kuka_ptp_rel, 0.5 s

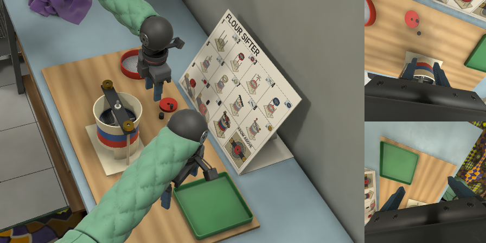R joints 103 28 -94 86 -79 93 91, 858 -54 216, -1 0 -100, -55 -84 0, 110. L joints 116 51 -113 102 105 -84 -104, 783 298 188, 0 0 -100, 47 -88 0, 42. Torso joints 562. Base. Camera 779 -906 1369, 5 68 -73, 100 0 7

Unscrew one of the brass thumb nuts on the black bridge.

R: PTP_REL {A1 -0.03, A2 -0.05, A3 -0.03, A4 -0.01, A5 -0.04, A6 -0.03, A7 0.03}
L: PTP_REL {A1 -1.13, A2 -4.92, A3 6.78, A4 5.63, A5 1.75, A6 -2.14, A7 -41.05}
